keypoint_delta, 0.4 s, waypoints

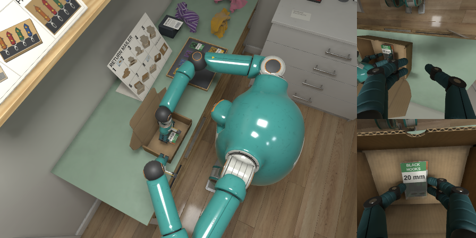R -114 1138 461, 1 100 0, -47 0 -89, 43, tips 0 -30 145, 12 29 146, -12 30 146. L -136 1014 256, -4 95 30, -43 26 -87, 35, tips 0 26 146, 12 -25 147, -12 -25 147. Base. Camera 2032, -5 90 44, 100 5 0

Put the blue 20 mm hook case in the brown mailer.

R506463502508501515492501485t500491500i500509500m500508500 L500500499501499506498501498i500500500m500500500 B500500500
